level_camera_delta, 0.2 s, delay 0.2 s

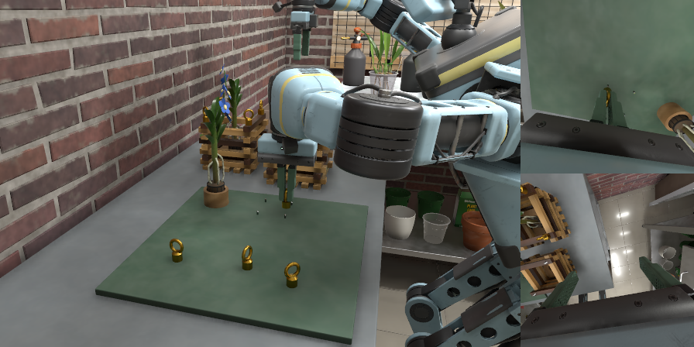R 125 146 1373, 0 100 0, 29 0 96, 110. L 54 367 821, 0 100 0, -97 0 24, 6. Base. Camera 433, 0 36 93, 100 0 0

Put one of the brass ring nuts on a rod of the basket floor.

R500500500 L522425560500431500494 B500500500
